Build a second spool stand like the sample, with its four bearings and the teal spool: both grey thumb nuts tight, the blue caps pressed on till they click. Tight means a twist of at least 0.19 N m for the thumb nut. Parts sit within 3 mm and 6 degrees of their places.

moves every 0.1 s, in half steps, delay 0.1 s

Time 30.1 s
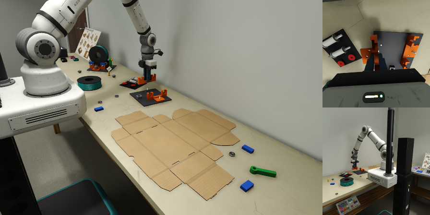C527 R486596526500600501563501422013e446465485

R510516481499512498500
R503506494
hold
hold
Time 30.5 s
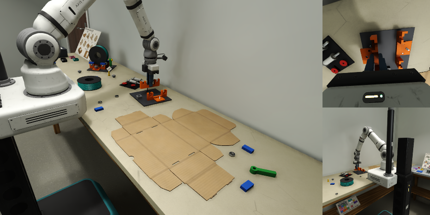C527 R489600521500600500554500416013e449466483

hold
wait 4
R500502500
R500506500
R500510500500498500500
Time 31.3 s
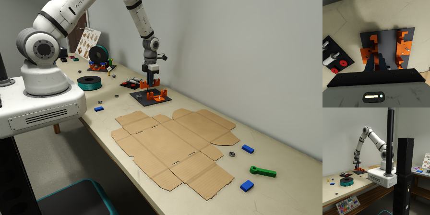C527 R489600521500600500554500416013e449466483

R500512500
R500512500
R500510500
R500508500
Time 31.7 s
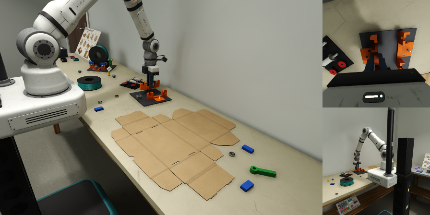C527 R489602521500600500555500416013e450468484

R500508500
R500508500
R500510500
R500510500
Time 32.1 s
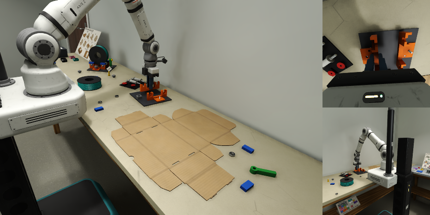C527 R489604521500600500555500416013e451469485

R500510500
R500510500
R500512500
R500512500
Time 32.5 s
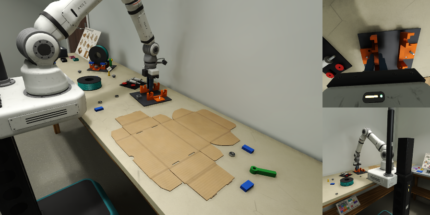C527 R489607521500600500555500416013e452471486

R500510500
R500510500
R500512500
R500512500
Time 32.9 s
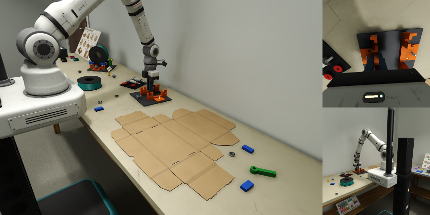C527 R489609521500600500555500416013e452472487

R500506500
hold
hold
R500500500
hold
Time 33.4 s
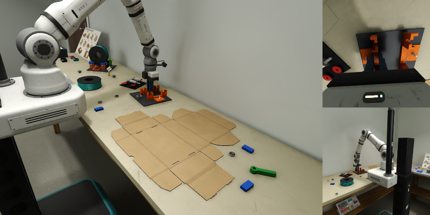C527 R489610521500600500555500416013e453472487

hold
hold
R500500500500500500511
hold
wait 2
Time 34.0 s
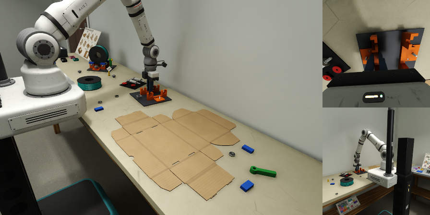C527 R489610521500600500555500416013e453472487

hold
R500500500
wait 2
R500482500
R500464500500500500518
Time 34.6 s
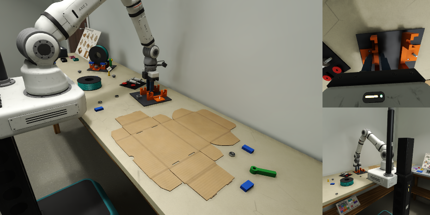C527 R489610521500600500555500416024e453472487

R498448501
R493446504500496500500
R480454517500486500500
R461468534500474500500
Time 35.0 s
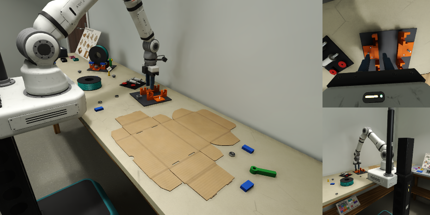C527 R489601521500600500555500417041e449467484

R445480547500464500500
R439486552500458500500
R441492551500458500500
R444498547501462502500
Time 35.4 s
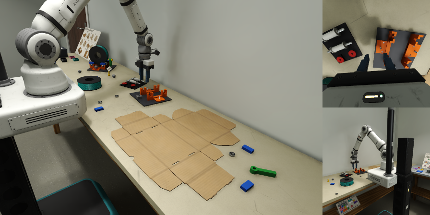C527 R479596530500600500573500432042e442463487

R439508552501460502500
R435516557500456500500
R444522547500462500500
R463524533500474500500
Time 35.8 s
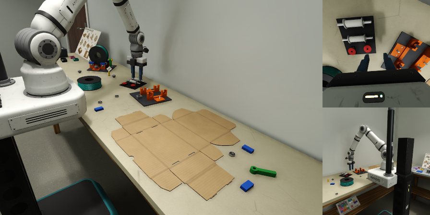C527 R467597541500600500590500456042e435465493

R483518515501486502500
hold
R499500498500500500500
hold
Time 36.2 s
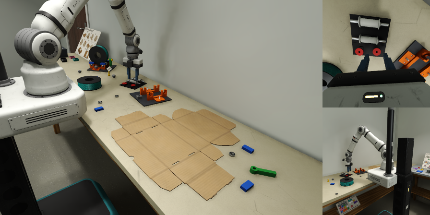C527 R462600545500600500595500468042e433467497

hold
hold
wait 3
R500520500
R500542500
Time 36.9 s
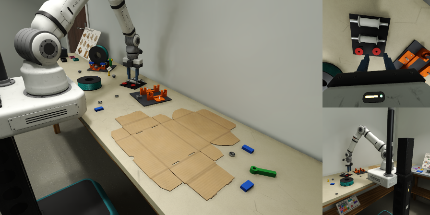C527 R462600545500600500595500468042e433467497

R500552500
R500544500
R500524500
hold
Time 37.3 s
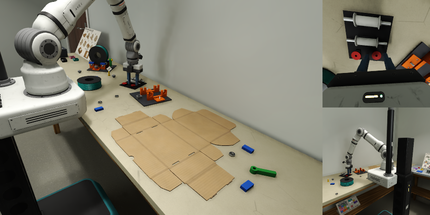C527 R462609545500600500595500468042e435473501

hold
R500498500500500500460
R500500500500500500460
R500500500500500500460
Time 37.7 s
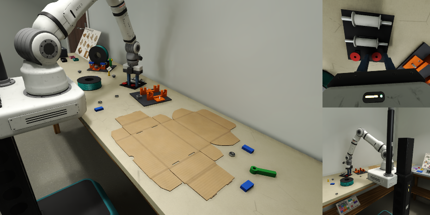C527 R462610545500600500595500468039e436474501

R500500500500500500465
hold
hold
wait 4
R500478500
